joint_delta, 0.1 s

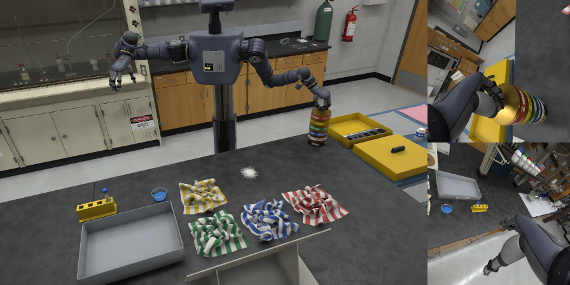R joints 79 84 -53 128 -106 92 -124, 439 -370 452, 0 0 -100, 96 -27 0, 96, tips 15 -12 123, 21 106 124, 4 106 125, -13 107 122, -28 104 102. L joints -43 10 71 134 25 -80 18, 116 600 222, -12 15 -98, -48 -87 -7, 5, tips 16 -37 123, 21 -54 124, 1 -59 126, -12 -52 121, -27 -54 109. Torso joints 917. Base. Camera 1608 365 899, -82 -22 -52, -22 97 -5

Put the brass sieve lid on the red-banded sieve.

R500499500500500501501500 L501499497499497502500495t499480492i499506498m504517490r500500500l500500500 B500500500
